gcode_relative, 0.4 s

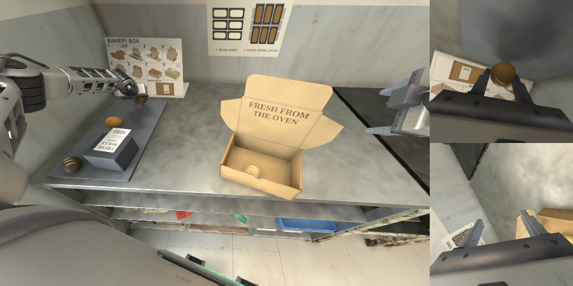R 499 -249 274, 71 -3 -70, -70 2 -71, 80. L 607 586 79, 56 36 -75, -53 85 1, 48. Base. Head 19 49. Camera 114 25 478, 62 21 -75, 32 -95 0

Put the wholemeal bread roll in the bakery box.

T2 G91 G1 X-29.9 Y-84.0 Z13.8 A-0.6 B1.1 C-5.1 S46.5
